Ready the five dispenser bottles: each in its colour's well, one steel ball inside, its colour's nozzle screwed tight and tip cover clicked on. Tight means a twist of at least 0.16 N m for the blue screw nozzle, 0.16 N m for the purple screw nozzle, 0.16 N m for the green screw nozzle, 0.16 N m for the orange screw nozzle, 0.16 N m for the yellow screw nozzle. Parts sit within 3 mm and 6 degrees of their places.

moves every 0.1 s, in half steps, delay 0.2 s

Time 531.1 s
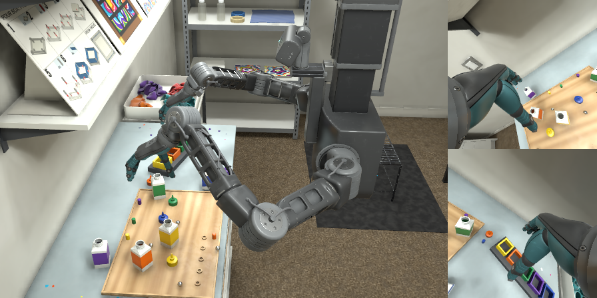C533 R453717635500600499400500507096t515488623i521606624m504606625r487607622e538703694 L447695517500600500600500493096t515512623i521394624m504394625r487393622e523691456

hold
R500494500 L500494500
R500480500e500482500 L500480500e500482500
R500462500e500464500 L500464500e500464500
R500452500e500452500 L500452500e500452500
R500452500e500452500 L500452500e499454502
R500456500e500456500 L500456500e500456500
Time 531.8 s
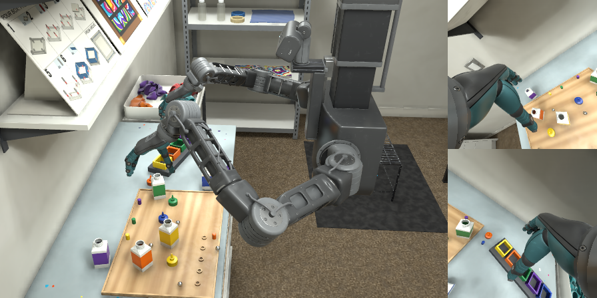C533 R453712635500600499400500507096t515488623i521606624m504606625r487607622e537700693 L447689517500600500600500493096t515512623i521394624m504394625r487393622e523688456

R499470502e502466501 L500470500e502464496
Re502484501
hold
hold
hold
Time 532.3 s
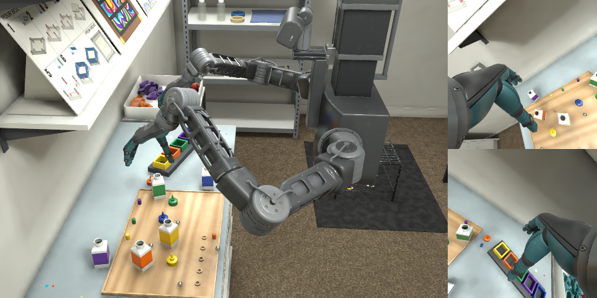C533 R453704635500600499400500507096t515488623i521606624m504606625r487607622e538690694 L447682517500600500600500493096t515512623i521394624m504394625r487393622e523678456

hold
hold
Rr500497501
Ri501500500m501500500r500476499
Ri502500500m502500500r501442481
Ri502500500r502441455
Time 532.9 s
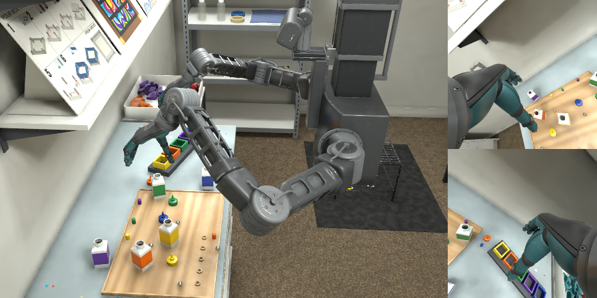C533 R453704635500600499400500507096t515488623i521606624m504606625r487604622e538690694 L447682517500600500600500493096t515512623i521394624m504394625r487393622e523678456

Rr503464450
hold
Rr501500486
hold
Rt500508501i500489501m500492500 L504500495
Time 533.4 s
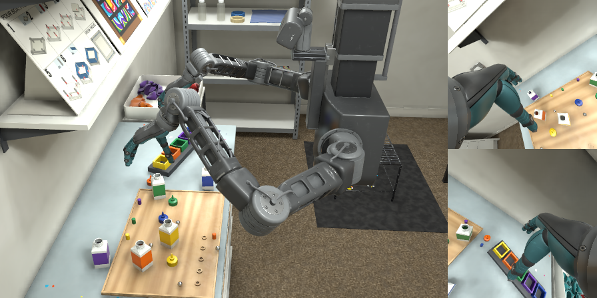C533 R453704635500600499400500507096t515488623i523606624m506606625r490540570e538690694 L447682517500600500600500493096t515512623i521394624m504394625r487393622e523678456

Rt500512501i500485501m500488500 L520500484
Rt500513501i501487500m500488500 L540500471
Rt500512500i501489500m500488500 L559500458
Rt500506500i500495500m500489500 L571500450
Rt500505500i500496500m500495500 L578500444
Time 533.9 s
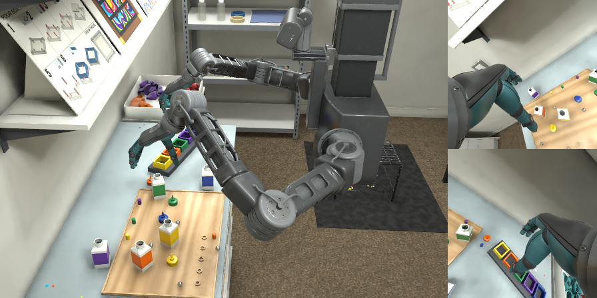C533 R453704635500600499400500507076t515501624i524590625m506593625r490540567e538690694 L452682513500600500600500493096t515512623i521394624m504394625r487393622e526679453

Rt500503500 L580500445
Rt501514500i499493500m500495500r500500498 L579500447
Rt500502500i500499500m500499500r500500499 L573500451
Ri500501500m501499500 L559500458500500500500
L541500470
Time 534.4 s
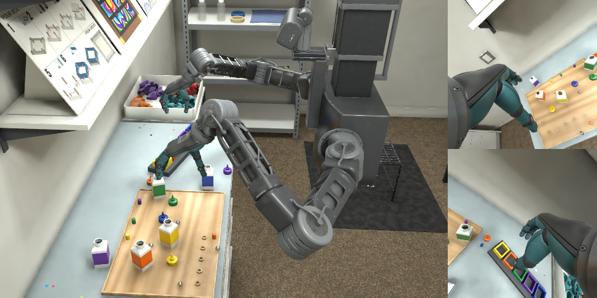C533 R453704635500600499400500507055t516513625i523581625m506584625r490540566e538690694 L473682499500600500600500493096t515512623i521394624m504394625r487393622e545680439

L520498484
L506500496
hold
hold
B500500501
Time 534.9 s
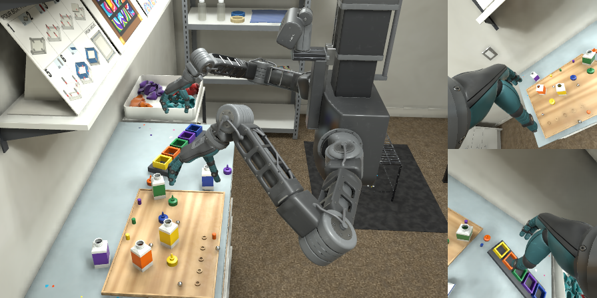C533 R453704636500600499400500507060t515509624i524584625m507584625r491540566e538690694 L480682494500600500600500493096t515512623i521394624m504394625r487393622e557679433

B501500508
B502500520
B503500534
B504500546
B506500556
B507499565
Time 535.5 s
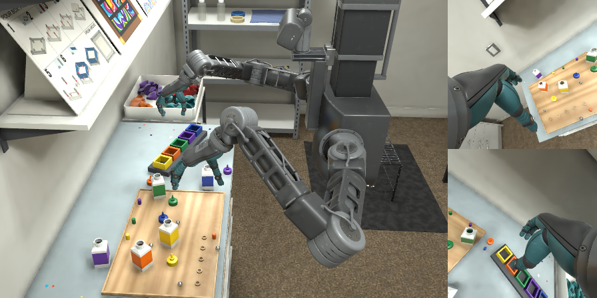C533 R449704628500600499400500502060t515509624i524584625m507584625r491540566e531690690 L484682488500600500600500498096t515512623i521394624m504394625r487393622e563679431

B507499572
B507499577
B508498579
B508497580
B508497578
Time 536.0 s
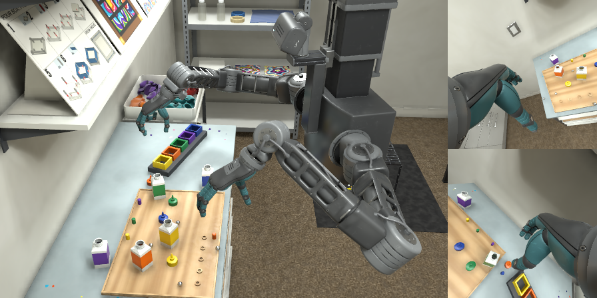C533 R436704591500600499402500478060t515509624i524584625m507584625r491540566e501690671 L503682464500600500598500522096t515512623i521394624m504394625r487393622e594679428

B507498574
B506498568
B505497560
B504497550
B503498538
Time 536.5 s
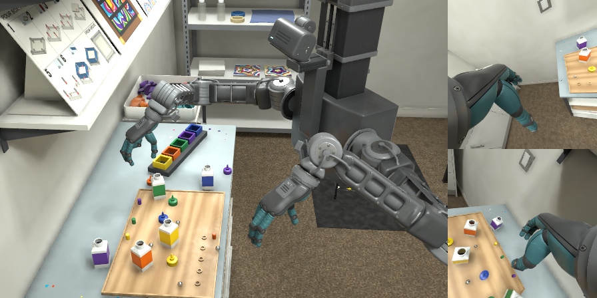C533 R433704548501600500412500452060t515509624i524584625m507584625r491540566e473690642 L532682443500600500588500548096t515512623i521394624m504394625r487393622e629679433

B502499526
B501499513
R500500500
hold
hold
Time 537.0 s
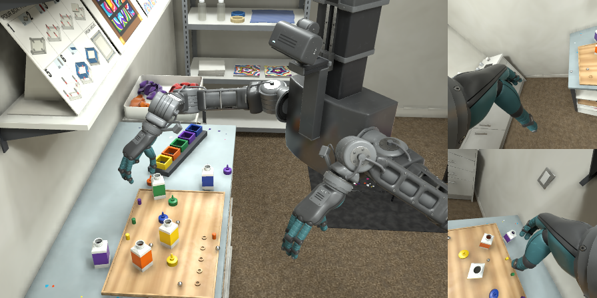C533 R436704528500600500419500442060t515509624i524584625m507584625r491540566e464690627 L547682437500600500581500558096t515512623i521394624m504394625r487393622e645679440

hold
hold
hold
R503502499
R507506494498498495500
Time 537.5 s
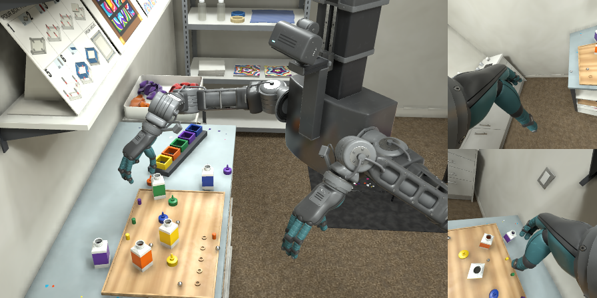C533 R435704529500600500419500442060t515509624i524584625m507584625r491540566e464690628 L546682437500600500581500558096t515512623i521394624m504394625r487393622e644679439

R511510489495498491500
R518514484494496489500e500502500
R526518480494496484500
R532520476491496479500e500500500
R538524471488494473500e501504498
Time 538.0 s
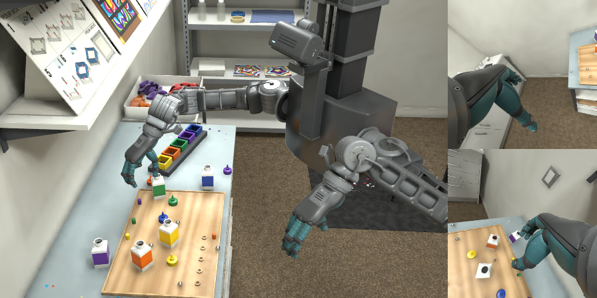C533 R439706526507600497420503440060t515509624i524584625m507584625r491540566e464691627 L546682437500600500581500558096t515512623i521394624m504394625r487393622e644679439

R546524469486494470500e501506498
R553526466484496465500e501510498
R559522462484498461500e500510494
R562520461482498455500e502512496
R567514461482500451500e502510501
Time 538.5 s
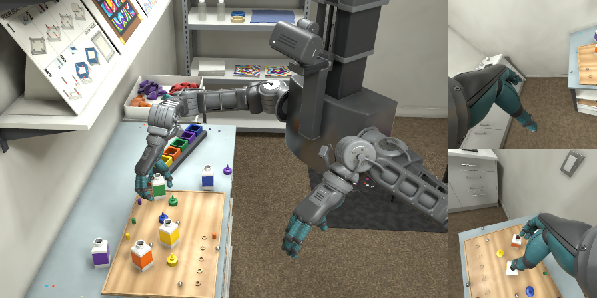C533 R452712518533593487425518436060t515509624i524584625m507584625r491540566e464692627 L546682437500600500581500558096t515512623i521394624m504394625r487393622e644679439

R568510462481502447500e502512496
R569502460481506442500e502512496
R567496459482508436500e502512496
R560488460483512432500e503514499
R551480461485516428500e503518497
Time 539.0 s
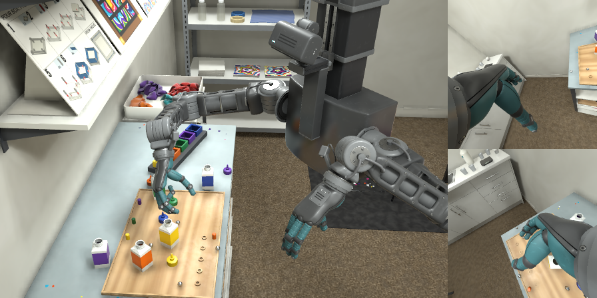C533 R471713507571565473438540433060t515509624i524584625m507584625r491540566e464695625 L546682437500600500581500558096t515512623i521394624m504394625r487393622e644679439

R542476461486520425500e503518497
R530472460488522421500e503516497
R515470461492526416500e503516497
R497472462495528413500e504518495
R481480462500532413500e504520495
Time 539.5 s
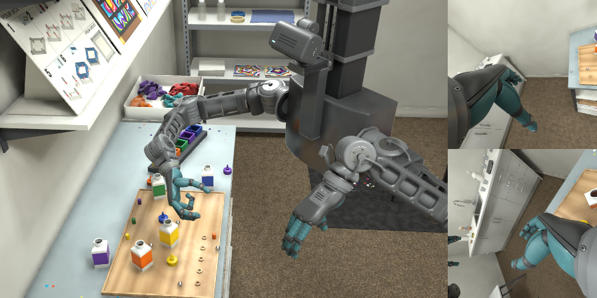C533 R483705497589504455464567435060t515509624i524584625m507584625r491540566e465699624 L546682438500600500581500558096t515512623i521394624m504394625r487393622e644679439

R462488462503534410500e504518495
R448502465506536409500e505518498
R434518470510538409500e505518498
R427526473513542408500e504516500
R419488481508546408500e502506505
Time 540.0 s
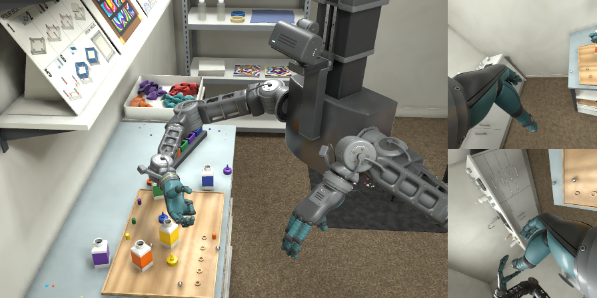C533 R473700486550447431508581442060t515509624i524584625m507584625r491540566e466703623 L546682437500600500581500558096t515512623i521394624m504394625r487393622e644679439

R414442492502548408500e498490510
R416412508497546410500
R428400522496542412500
R445398533494538413500
R463406541495532415500
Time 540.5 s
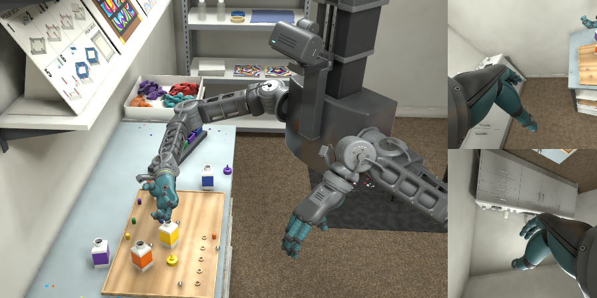C533 R449690483470442424546561435060t515509624i524584625m507584625r491540566e466704624 L546682437500600500581500558096t515512623i521394624m504394625r487393622e644679439

R478434547496528416500
R469492543502526412500e499484517
R457558540512528405500e502496512
R458592539517528403500
R474594541517528407500
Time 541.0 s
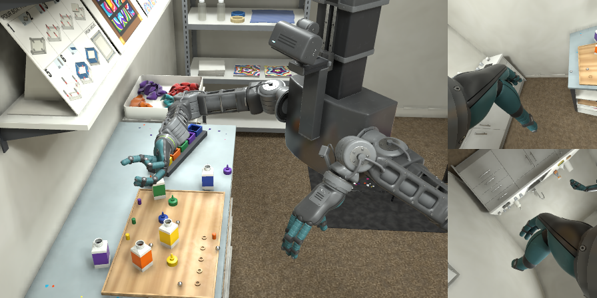C533 R437678494421489440558519421060t515509624i524584625m507584625r491540566e465696629 L546682437500600500581500558096t515512623i521394624m504394625r487393622e644679439

R491590542515526413500
R507580544517524418500
R518572545517524423500
R528562542518522427500
R535554541519520434500
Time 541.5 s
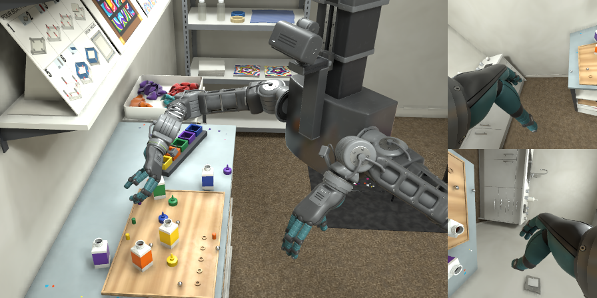C533 R434704506430561463541492409060t515509624i524584625m507584625r491540566e465696632 L546682437500600500581500558096t515512623i521394624m504394625r487393622e645678439

R537540540519516441500e500492506
R536532537518516447500
R535524534516514452500
R537518531515512459500
R534512527513508464500
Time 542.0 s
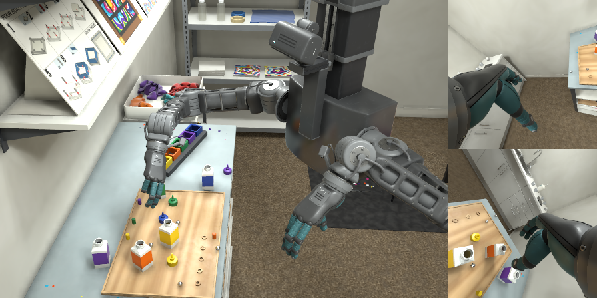C533 R444717518469594486520492402060t515509624i524584625m507584625r491540566e466695633 L546682438500600500581500558096t515512623i521394624m504394625r487393622e644679439

R529510523512506471500
R523508518510506476500
R518504514508506482500
R513502510505504487500
R507500505503502493500
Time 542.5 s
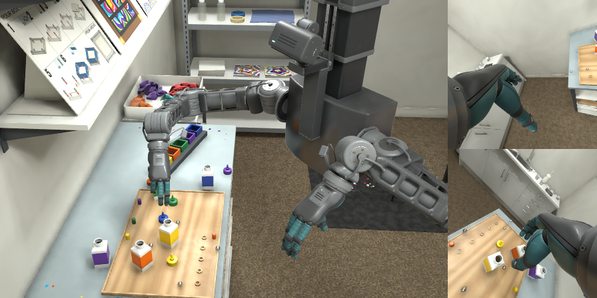C533 R453720525495600498512498401060t515509624i524584625m507584625r491540566e466696634 L546682437500600500581500558096t515512623i521394624m504394625r487393622e644679439

R504500502502500496500
hold
hold
hold
R498508499500508500500
R498516499500516500500
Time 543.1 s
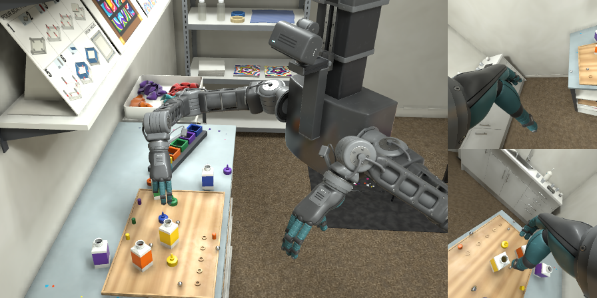C533 R455720526500600500511500401060t515509624i524584625m507584625r491540566e466696634 L546682437500600500581500558096t515512623i521394624m504394625r487393622e644679439

R500528500500524500500
R500532500500530500500
R500536500500534500500
R499536502500534500500
R500536500500534500500
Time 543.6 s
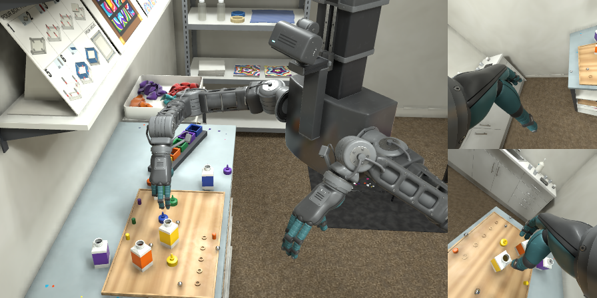C533 R454725526500600500494500400060t515509624i524584625m507584625r491540566e467697636 L546682437500600500581500558096t515512623i521394624m504394625r487393622e644679439

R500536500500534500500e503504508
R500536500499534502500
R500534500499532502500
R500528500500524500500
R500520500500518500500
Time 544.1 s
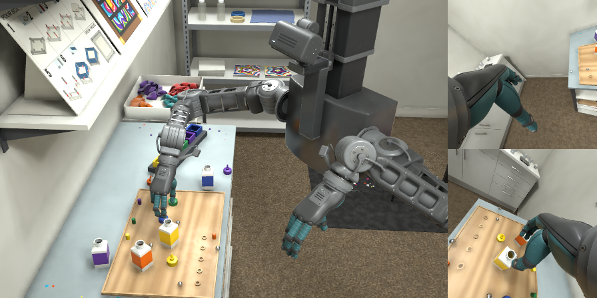C533 R454734526500600500464500407060t515509624i524584625m507584625r491540566e468699638 L546682437500600500581500558096t515512623i521394624m504394625r487393622e645678439

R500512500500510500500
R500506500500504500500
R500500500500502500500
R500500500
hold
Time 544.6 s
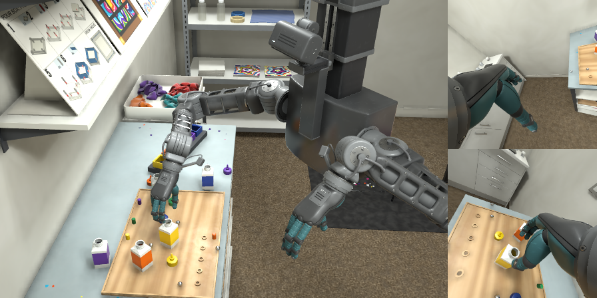C533 R454739526500600500451500413060t515509624i524584625m507584625r491540566e468701638 L546682437500600500581500558096t515512623i521394624m504394625r487393622e645678439

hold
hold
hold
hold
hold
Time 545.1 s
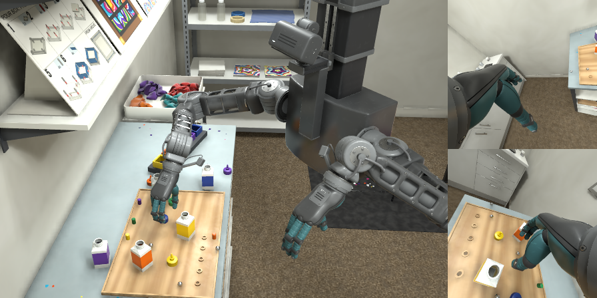C533 R454739526500600500451500413060t515509624i524584625m507584625r491540566e468701638 L546682437500600500581500558096t515512623i521394624m504394625r487393622e645678439

R507478505
R518460514500498500500
R544470534500494500500
R567500548500490500500
R560526543501490498500
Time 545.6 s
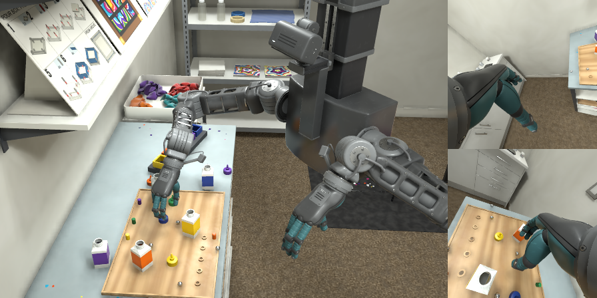C533 R456735527500600500451500413060t515509624i524584625m507584625r491540566e468699639 L546682437500600500581500558096t515512623i521394624m504394625r487393622e645678439

R537534526
R515526511
R507512503
hold
hold
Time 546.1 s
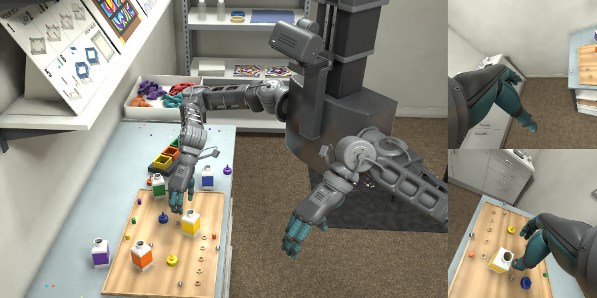C533 R467739535500600500456500410060t515509624i524584625m507584625r491540566e471699648 L546682437500600500581500558096t515512623i521394624m504394625r487393622e645678439

hold
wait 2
R515518511
R526536520499500502500
R523556518
R510566507e508512508
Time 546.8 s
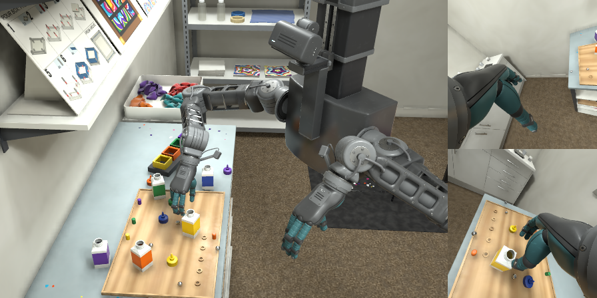C533 R469742537500600500456500410060t515509624i524584625m507584625r491540566e472700649 L546682437500600500581500558096t515512623i521394624m504394625r487393622e645678439

R502566501
R500554500t500506500i500494500m500494500
R500534500t500512500i500488500m500488500
R500514500t500512500i500488500m500488500
Rt500510500i500495500m500495500
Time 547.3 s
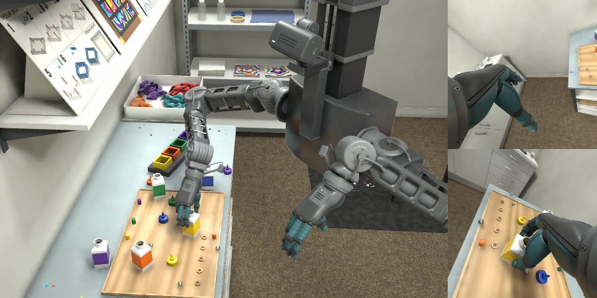C533 R471757538500600500456500410054t515512624i524581625m507581625r491540566e474703652 L546682437500600500581500558096t515512623i521394624m504394625r487393622e644679439

Rt500500499i500499500
Rt500505499i500498499m499497499r500500499
Rt501509498i499495499m499495498r500500497
Rt501511498i499495499m500495498
Rt501512498i499494499m500494498r500500497
Rm500494499r500500497
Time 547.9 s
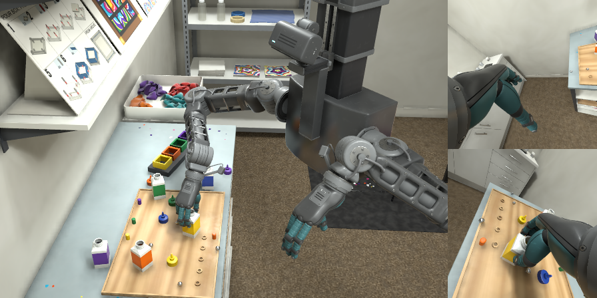C533 R471757539500600500456500410041t515518624i524574625m506574625r491540564e474704652 L546682437500600500581500558096t515512623i521394624m504394625r487393622e644679439

R501500498
Rr499500497
hold
R499496502r500501497
R498472504
R495444511
